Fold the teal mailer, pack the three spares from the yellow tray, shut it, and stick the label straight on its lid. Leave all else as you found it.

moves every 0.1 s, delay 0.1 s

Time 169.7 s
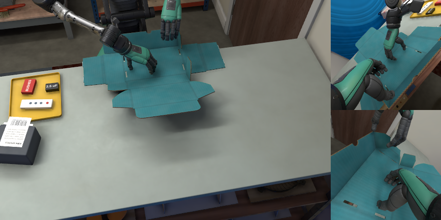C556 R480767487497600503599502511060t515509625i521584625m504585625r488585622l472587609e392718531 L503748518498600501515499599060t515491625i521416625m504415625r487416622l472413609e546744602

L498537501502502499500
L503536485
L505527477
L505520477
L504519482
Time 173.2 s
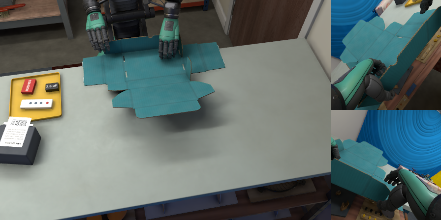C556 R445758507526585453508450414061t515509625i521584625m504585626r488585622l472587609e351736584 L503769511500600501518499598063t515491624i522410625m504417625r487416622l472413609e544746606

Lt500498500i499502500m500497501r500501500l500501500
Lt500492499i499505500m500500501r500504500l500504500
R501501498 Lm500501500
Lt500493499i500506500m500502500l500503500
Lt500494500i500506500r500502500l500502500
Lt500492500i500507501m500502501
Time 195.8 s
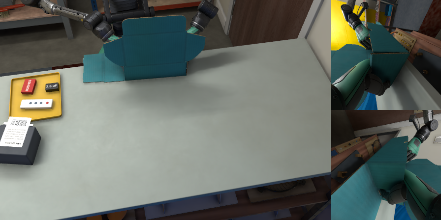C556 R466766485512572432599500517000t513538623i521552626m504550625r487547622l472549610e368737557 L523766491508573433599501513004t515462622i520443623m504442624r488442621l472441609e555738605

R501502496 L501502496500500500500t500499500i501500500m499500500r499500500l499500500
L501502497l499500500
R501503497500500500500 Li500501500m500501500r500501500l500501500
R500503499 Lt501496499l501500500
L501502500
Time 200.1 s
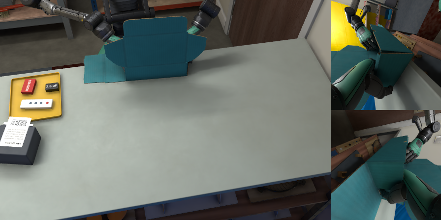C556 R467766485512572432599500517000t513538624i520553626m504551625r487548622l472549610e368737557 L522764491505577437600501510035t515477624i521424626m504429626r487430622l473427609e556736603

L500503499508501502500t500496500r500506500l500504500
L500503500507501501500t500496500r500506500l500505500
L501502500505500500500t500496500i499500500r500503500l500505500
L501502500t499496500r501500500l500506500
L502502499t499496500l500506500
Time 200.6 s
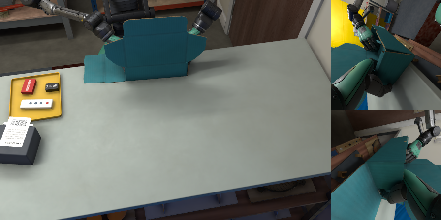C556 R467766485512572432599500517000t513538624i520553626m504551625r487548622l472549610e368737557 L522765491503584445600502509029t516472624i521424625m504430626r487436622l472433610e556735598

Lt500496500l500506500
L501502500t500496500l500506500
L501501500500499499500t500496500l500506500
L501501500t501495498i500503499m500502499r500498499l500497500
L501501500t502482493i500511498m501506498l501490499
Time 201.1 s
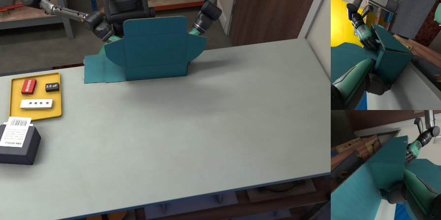C556 R467766485512572432599500517000t513538624i520553626m504551625r487548622l472549610e368737557 L523765491504584445600501510025t515467625i521424625m504430626r488434622l472441610e556735598

Lt504470486i500518496m501510497
Lt504468484i500517496m501511497r500504499
Rt501513495i500490496r500499500 Lt503474487i500513496m500509497l500501500
L498499500m500508497l500502500
Li499510497m500508497r500503500
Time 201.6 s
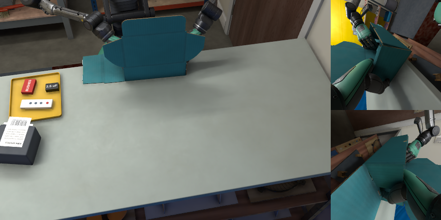C556 R466766484511572432599500516000t514538624i521553626m504550625r487547622l472549610e368737557 L523766491505584446599500510004t516456621i521437623m504437624r488436621l473432609e556735598

Lt503476488i499511497m500509497l500501500
L498499499499500501500r500503499l500501500
L498503499494500500500t503475487i500512496m500509497r500504499
L498508499488500499500m500510497l500501500
L499512500485499498500
L500516500485499498500
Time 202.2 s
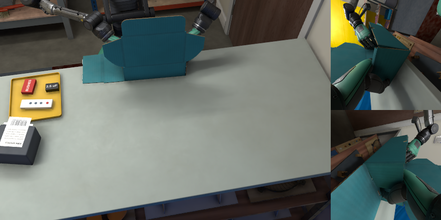C556 R466766485512572432599500516000t514538623i521553626m504550625r487547622l472549610e368737557 L523766491507578438599501511003t516456622i521438623m504438624r487437621l473435609e556736601

L500518499t503472484m501508496l500501500
R502502497 L502502497500500500500
R502502497
R501501498500500500500 L500501496496501501500
R500500500
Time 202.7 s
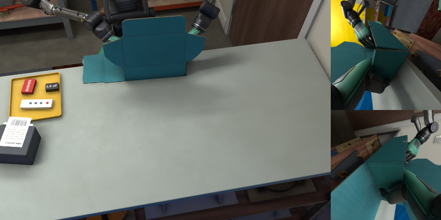C556 R466766484512572432599500517000t514539623i521553626m504550625r487547622l472549610e368737557 L524766490509578438599500514004t516456622i521437624m505437625r487436622l473435609e556736602

L499500501
hold
hold
R500503500 L499503500
R500506500 L499505500
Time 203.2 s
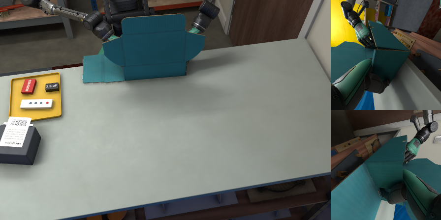C556 R466766484512572431599499516000t514539623i521553626m504550625r487547622l472549610e368737557 L524766490509577436599500514004t516456622i521437624m505437625r487436622l473435609e556737603

R500508500 L499507500
L499509500t504474486m500508497l500501500
L499509500t502487494i500505498m500504498r500502499
L499509500t500500499i500499500m500499500r500499500l500499500
Lt500501500
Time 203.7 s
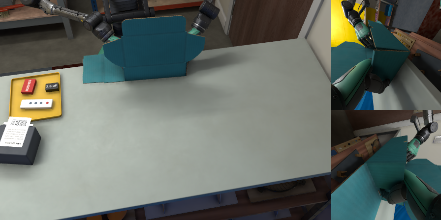C556 R466766484512572431599499516000t514538623i521553626m504550625r487547622l472549610e368737557 L524766490509577437599500514005t516457622i521437624m504436625r487436622l473436609e556737603

L500509500t500501500i500498500m500498500r500498500l500497500
Ll500499500
Lr501500500
Rt500513495r501498499 L501510501m500501500r500501500
Li500502500m500502500
Lt500498499i500503500
Li500504500
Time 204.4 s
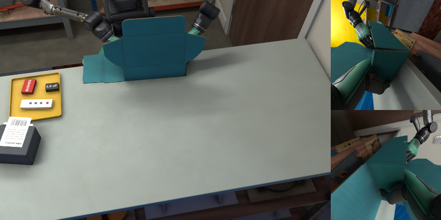C556 R466766484512572432599499516000t513539623i521553626m504550625r488548622l472549610e368737557 L524766490508577437599501514009t516459622i521435624m505435625r487435622l473434609e556737603

hold
Li500503500
Lt500497499i499503499
L501511501i499504499
L501512501
L501513501i500504499
L501515500
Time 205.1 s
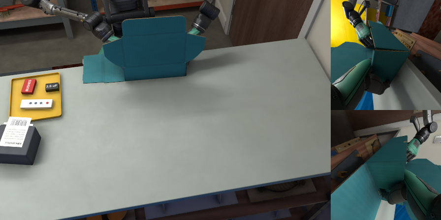C556 R466766484512572432599499516000t513538623i521553626m504550625r488548622l472549610e368737557 L523766490508577437599501514007t515459622i521438624m505436625r487435622l473434609e556737603

L501516500t500496499i500504499
L502516501i500504499
L502517501t501496499
Li500505499
hold
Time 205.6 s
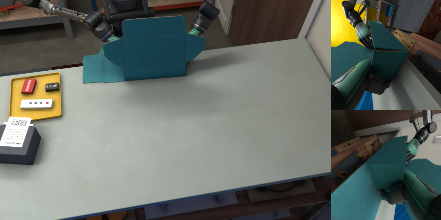C556 R466766484512572432599499516000t513538623i521553626m504550625r488548622l472549610e368737557 L523767490508577437599502514007t514459622i521439624m505436625r487435622l473434609e556737603

R502501498 L502501498500500500500t502494498i500506498m500502500r500501500l500502500
Li500507498
R501501499500500500500 L501502498t502493498l500501500
Lt502493498
Lt502492497i499508497
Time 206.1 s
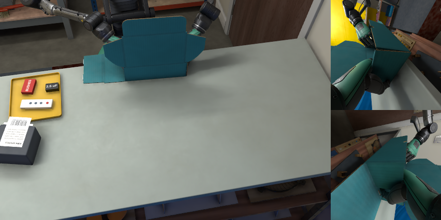C556 R466766484512572432599499516000t514539623i521553626m504550625r488547622l472549610e368737557 L524767490508578438599502515006t515459622i522439624m505437625r487436622l473435609e556737602

Lt502491497
hold
Rt500508498i500493498m501498499r500499499 Lt502493497i499505497m500498499r500497500l500497500
R501499499t500502500i500498500m500499500r500499500 L500501500t502506499i499497499m500492499r500492500l500491500
R502497500t500499500i500501500m500501500r500501500l500501500 L500498500499501500500t502515501i499490500m500488499r500489500l499489500
R502496499t500499500i500504501m499502500r500502500l500502500 L499492500500503499500t501520502i500487501m500490501l499491500
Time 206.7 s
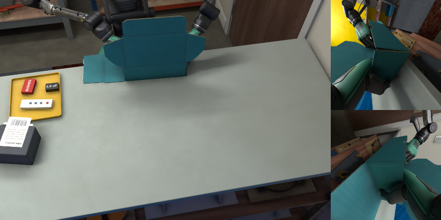C556 R466766484512572432599499516000t514537624i521553626m504551625r487548622l472549610e368737557 L524766490508578438599502515011t516461622i521438623m505433624r487431622l473430609e556737602

R502495500t500499499i500503500m500503500r500503500l500503500 L498481502502504498500t499517502i500489502
R502494500t500499499i500507501m500503500r500503500l500503500 L497465507508503500500i501495502m500499501
R501489503t500493500i500509499m500509500r501508500l500509500 L495455513514501501500
R500472508t500486501i500515500m500512500r500520501l500518500 L492453514517500502500t499501501
R498456514t501482501i500518498m500517500r500522500l500522500 L487461510519499501500
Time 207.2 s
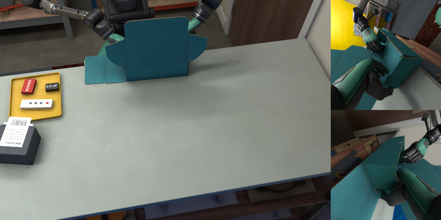C556 R467760485512572432599499517016t514530624i521561627m504560625r488558622l472560610e368736556 L522750494505587451599500510040t516481624i521426626m505426625r487425622l472423609e560730595

R496449516502501499500t501481501i500516499m500519501r500522499l500518500 L479475504519499501500
R491454515505502497500t501482500i500518499m500519500r500514499l500520499 L472487499519499501500
R485469511509504494500t500482500i500518500m500520500r500517500l501515499 L468496495520499501500
R480484508513506492500t500482500i500519500m500519500r500517500l500519496 L467500494519499500500
R478495505516507491500t500485500i500515500m500516500r500516499l500514496 L468509494518500500500
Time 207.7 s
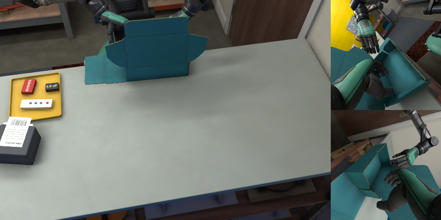C556 R463741492514577438599492512067t515504625i521587626m504586625r488585622l472588609e364732554 L509743496505598480599497511040t515481625i521426626m505426625r487425622l472423609e555725580

R478498504516507490500t500492500i500510500r500511499 L472520495516500500500
R478500504515507490500t500499500 L483537496510500501500
R478501504515507491500e484498516 L493547498504499501500
R479501503515507491500e486498516 L499549500
R478501503516507491500 L500541501
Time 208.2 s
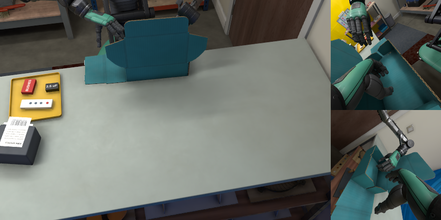C556 R452741495522588458596474496090t515494625i521600626m503599625r488599621l472598606e355730561 L499759495505600500599495511040t515481625i521426626m504426625r487425622l472423609e545726572

R477500503515507491500 L500530500
R477501504515507491500 L500521500
R478503505515507490500 L501511500
R478506505515508490500 Lm499499500
R477510507514509490500 Li499497501
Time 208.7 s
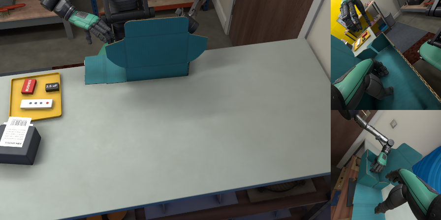C556 R441741499535591479588460475090t515494625i521600626m503599625r488599621l472598606e348727570 L499768495503600499599497511038t515481625i522428625m504427625r487425622l472423609e543729574

R477514511513509490500 Li499496501
R477520517511511490500 Lm500498501
R477526521509513490500 Li499495501
R477532526507514490500
R478535529505515490500 Li499494502m500498501
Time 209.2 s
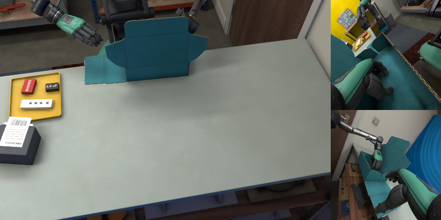C556 R429751508549586487572452451090t515494625i521600626m503599625r488599621l472598606e343728591 L499768495503600499599497511038t515481625i521428625m504426625r487425622l472423609e543729574

R478537529505515490500
R479537528505515490500
R481539526503515491500 Li499493501
R486540521499515492500
R494541509493513494500 Li499492501
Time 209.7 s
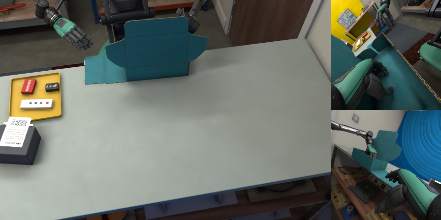C556 R419769523559577477547444432090t515494625i521600626m503599625r488599621l472598606e356732625 L499768495503600499599497511039t515481625i521428625m504426625r487425622l472423609e543729574

R502540498488511496500e551520518
R507536489486511498500e543520503 Li499492501
R508530481486511499500e534519493 Li499491501m501498500
R509520471487510500500e523520484
R508506467490507500500e509516479
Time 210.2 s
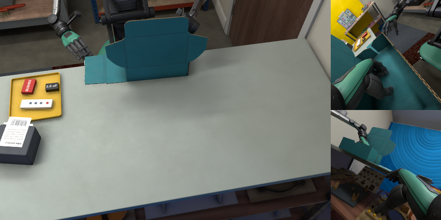C556 R420786518556565449528427438090t515494625i521600626m503599625r488599621l472598606e380742633 L499768495503600499599497510039t515481625i521427625m504425625r487425622l472423609e543729574

R503483476494498500500e485505482
R498466486496490501500t500502500i500498500m501499500r500499500l501500500e467495484 Li500491501m500500501
R498463490496484500500i500499500l501500500e461494479
R501468489496482499500t500507501i500497500m500498500r500497500l500499501 Li499491501
R505471486496480498500t500512502i500494501m500496500 Li499490501m499501500
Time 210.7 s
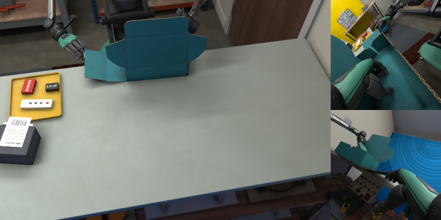C556 R421775509563559450535421450086t515496625i521598626m504597625r488599621l473598606e372744623 L499768495503600499599497510040t515481625i521427625m505425625r487425622l472423609e543729574

R509470485496480499500t500508501i500496501m500497500r500496500l500497501
R514468484497480500500t500510501i500495501m500497500l500498501 Li500489501
R519467483497481501500t500502500i500499500m500499500r500496500l500497501
R525467483497481501500t500505500i500497500m500499500l500498501e486495450
R531469483496481502500t500499499i500501499r500497500l500498501e492495447 Lm500501501
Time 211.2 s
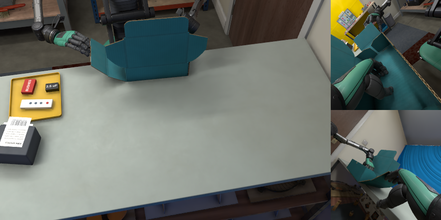C556 R428759502577557470549418470068t515508627i521590627m504593625r488593621l472594607e360743603 L499768495503600499599497510040t515481625i521427625m504425625r487425622l472423609e543729574

R536472484496482502500t500504500i500499500m500498500r500498500l500498501e501497447 Li500489502
R540477485496483501500t500499499i500502499m500499500r500497500e510499449
R543482486496484501500t500505500i500498500m500497500r500497500l500497501 Li500488502
R539486488496486501500t500505499
R524493492t500506499i500497500m500496500r500497500l500497501
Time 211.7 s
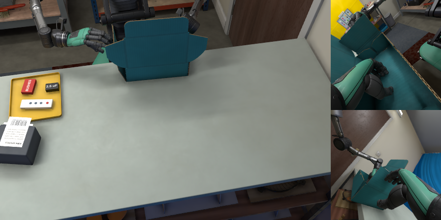C556 R447746496581557492557418493062t515512626i521587627m504590625r488589621l473591609e361742576 L499768495503600499599497510039t515481625i521427626m504425626r487425622l472423609e543729574

Rt501505499i500497500m500496500r500496500l500497500 Li499487501m500501500
Rt501507498i500493498m500492499
Rt500493499i500500499m500497500l499500500
Ri500501499l500499500
Ri500504499l500499500 Li499487500
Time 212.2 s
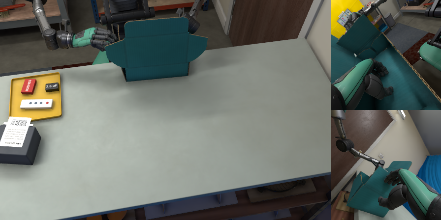C556 R451745495582557494557418496051t516516624i521581625m504583625r488585621l472588609e365742570 L499768495503600499599497510039t515481625i521427626m504426626r487425622l472423609e543729574

Ri500503500
R500501497i500503500 Li499487500m500501499
hold
Ri500502500
hold
R501501499 Li500491501m500499500
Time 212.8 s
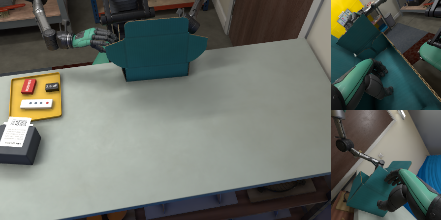C556 R451745494582557494557418496060t515510624i521584625m504584625r488585621l472586609e365742570 L499768495503600499599497510041t515481625i521423625m504427625r487425622l472423609e543729574

R510501497500496502500
R523501495500492505500 Li500492502
R531503493498492508500 Li500493502
R531507493494496510500i501501501
R525509493491499512500
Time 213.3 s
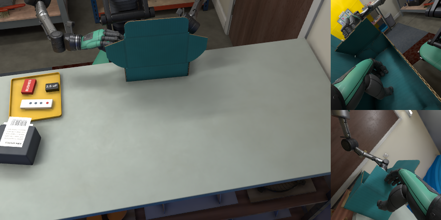C556 R460746493577563500563423503060t515510624i521585625m504584625r488585621l472586609e369741563 L499768495503600499599498511041t515481625i521424626m504426625r487425622l472423609e543729574

R519509492488499514500 Li499493501
R515507491487500514500
R513507491487500514500t500502501i499502500m500499500r500499500l500498500 Li500493501
R511507492488501513500t500505501i499498500m500495500r500495500l500495500e498490487 L501511500i500494501
R510507493488501513500t500505500i499494499l500496500
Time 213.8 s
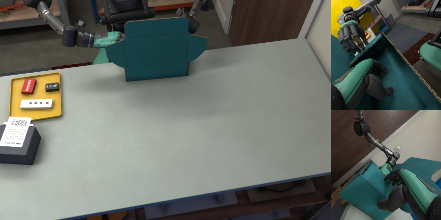C556 R468750489560578486580442518061t515510624i522588626m504584625r488585621l472585609e371737555 L499768495503600499599498511041t515481625i521424626m504426625r487425622l472423609e543729574

R509507493487502513500t500503500i500501500m500500499r500498500l500499500
R508508493487503513500t499507499i499500500m500501499
R508509493487504512500i500501500 Li500494501
R507509494487505512500t499509499i500497500m500499500r500499500 Li500494500
R505511494487506512500l500499500
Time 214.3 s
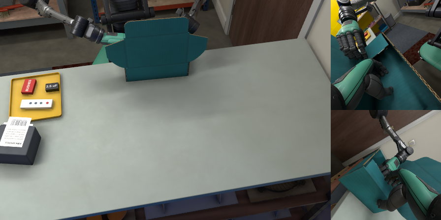C556 R470754485538585462592469523058t517511624i521587625m504582625r488582621l472583609e370733550 L499768495503600499599497511040t515481625i521425626m504426625r487425622l472423609e543729574

R503513495488506512500t498509499m500498500
R501514496491505510500t499509500i500497500
R499513497495503507500t500509500i500495500m500497500r500498500l500498500
R498515498498502506500t501509500i500494500
R497516499500502506500t502509499i500493500m500497500r500497500l500497500 Li500496502
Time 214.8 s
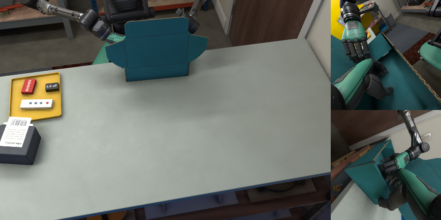C556 R470758484522583449597487520050t515517624i521585625m504579625r488580621l472581609e370732549 L499768495503600499599497511041t515481625i521424625m504426625r487425622l472423609e543729574

R497516499500503506500t502510499i500493500m500496500r500497500l500497500
R497515500500503505500t502511499i500493500m500495500r500496500l500496500
R497512500500502504500t502511498i500493499m500495500r500496500l500496500
R497508500501502503500t502511498i500492499m500495500r500495500l500496500
R497505499t502512498i500492499m500494500r500495500l500496500
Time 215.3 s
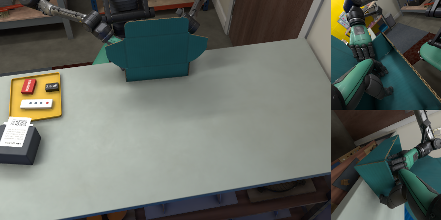C556 R467764484512584447599495516033t516527623i521576625m504573625r488575621l472576609e370733550 L499768495503600499599498511040t515481625i521425626m504426625r487425622l472423609e543729574

R498504499501501502500t502512497i500492499m500494499r500496500l500496500
R497504499501501502500t503512497i500491499m500493499r500496500l500496500
R498503499501501502500t503513496i500491498m500493498r500496500l500496500 Li500496500
R497503499t503513496
R496504499500501502500t504514496i500490498m500492498
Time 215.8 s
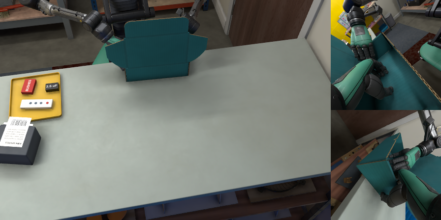C556 R466764484509584447599498514022t515533622i521571625m504569625r488568621l472570609e370733550 L499768495502600499599498511040t515481625i521425625m504426625r487425622l472423609e543729574

Rt504515496i500490498m500492498r500499500l500499500
Rt504515495i500488497m500491497
Rt504516494m501490497 Li500498501
Rt504517494i500487497
Ri500486497
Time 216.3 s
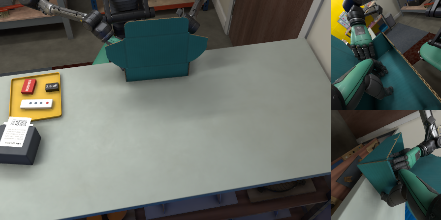C556 R466764484508584446599499513021t516534623i521571625m504569625r488567621l472569609e370732550 L499768495502600499599498511041t515481625i521424625m504426625r487425622l472423609e543729574

Rt505518493m500489497 Li500498501
Rt505519492i499485496m500489496 Li500499501
Rt505520492
Rt505521491i499484496m501488496
hold
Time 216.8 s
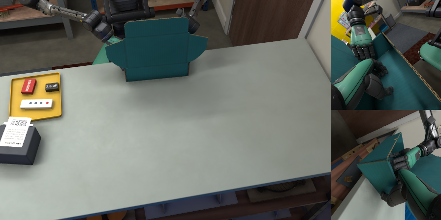C556 R466764484508584446599499514020t516535622i520571625m504568625r488567621l472569609e370732550 L499768495502600499599498511040t515481625i521425625m504426625r487425622l472423609e543729574

Rt506523490i500484496
Li500499502
Rt506526489i500482495m500486495r500497500l501497500
hold
Rt506526488i500483495m500486495r500497500l500497500
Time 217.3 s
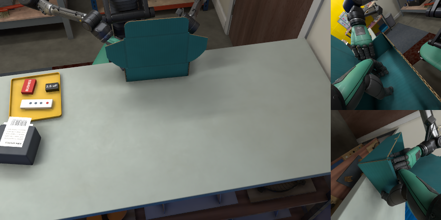C556 R465764483508584446599500513013t516537622i520566624m504565624r488565621l472567609e370732550 L499768495502600499599498511040t515481625i521426626m504426625r487425622l472423609e543729574

Rt506526488m501487496r500497500l500497500
Rt506525488r500497500l500497500 Li500497500
Ri500490497m501490497
Rt506525488i500489497m500489496r500498500l500498500 Li500496500
Rm500488495r500498500l500498500
R502504500500500500500t507527487i499488496r500497500l500498500
R502506500498500499500
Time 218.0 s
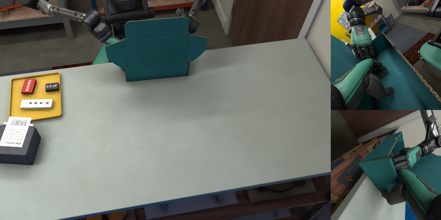C556 R464764483507584446599500513004t516541622i521559623m503559624r488561622l472562609e369732550 L499768495503600499599498511040t515481625i521426625m504426625r487425622l472423609e543729574

R501508500496500499500t507527486i499489496r500495498
R501510499495500499500
R501512498495500499500 Li500497501
R500513498496501499500t507525488i500491497m501490496
R500514497497501500500t503512495i500496498m501495498r500498499
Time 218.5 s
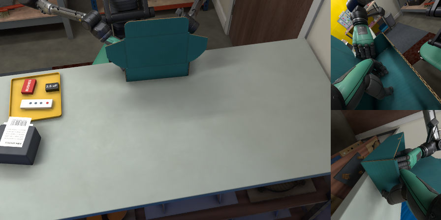C556 R465765483509579439599500513003t516541622i520559623m503559624r487560621l472561609e368733552 L499768495503600498599497511040t515481625i521426625m504426625r487425622l472423609e543729574

R500515497t500499500i500501500m500500499r500501500
R500515497t500499500m500501500l500501500
R500515497t500499500i500502501m499502500r500502500l500502500
Ri500502500m500502500r500502500l500503500
R499514497r500502500
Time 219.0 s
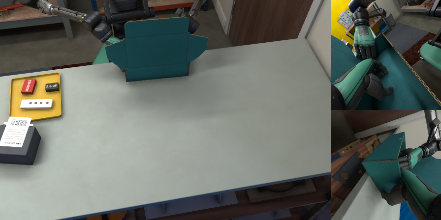C556 R465766483509578438599499513008t515537623i520560623m503560624r487561621l472562609e368734553 L499768495503600498599498511040t515481625i521425625m504426625r487425622l472423609e543729574

Ri500499500
Rt501501499i500497500 Li501497501
Rt501502499
Li501498501
Rt501497501i501505502m501502502r500499500l500499500 L502510500t500501500i501497501m500499501l500499500
R498512497t500494502i501501502m501498502r500495500l500495500 L502495502t500507500i501490501m500493501r500494500l500493500
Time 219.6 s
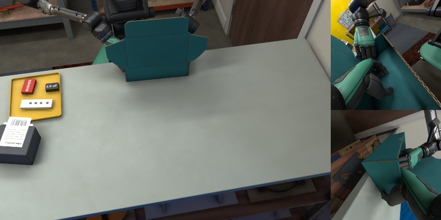C556 R465766483509579439599499513009t515536622i520559623m503562624r487563622l472564609e368734553 L499768495503600498599497511040t515481625i521425625m504426625r487425622l472423609e543729574

R498509497t500494502 L502473505t500512500i501483500m500488501r500488500l500488500
R498508497i500496500m500495500r500495500l500495500 L500452505t500512500i501485499m500489500r500488500l501492501
Ri500495500m500494500r500495500l500495500 L499443506i500495499
Ri500495500m500494500r500497500l500495500 L498446504499496501500i499502500l500498500
Ri500495500m500499500r500500499l500495500 L498451499496491503500
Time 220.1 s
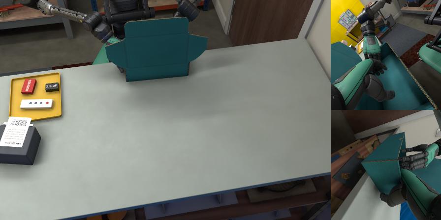C556 R465766483509578439599499513013t515530624i521558625m504558626r487558622l472558609e368734553 L499752497504600499599496511066t515493625i522409625m504413626r487413622l473412610e546726573

Ri500494500 L498460495494487506500
Rt501510498i499495498m500496498r500499500l501499500 L497468492493485508500
Rt502524492i499488495m500492497r501498499l501498499 L496475491494484508500
Rt504534484i498482490m500489495r501496499l501498499 L496478491493483508500
Rt504533483i498481490m501490495r501496498 L496479491493483507500
